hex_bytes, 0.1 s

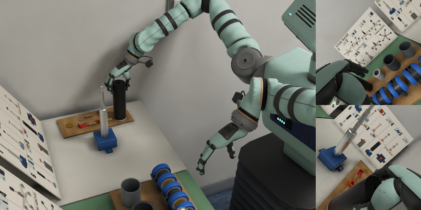R -127 733 1180, 0 100 0, -92 0 -39, 43, tips 13 12 104, 18 67 105, 3 67 105. L 162 618 666, 0 100 0, 87 0 50, 81, tips 13 10 103, 18 -89 104, 3 -89 105. Base. Camera 873, 2 56 83, 100 -3 0

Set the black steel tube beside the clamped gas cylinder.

800800800800800800A908008008007FD8017F3800800800800800800800800800000800800800800800800800800800800800800
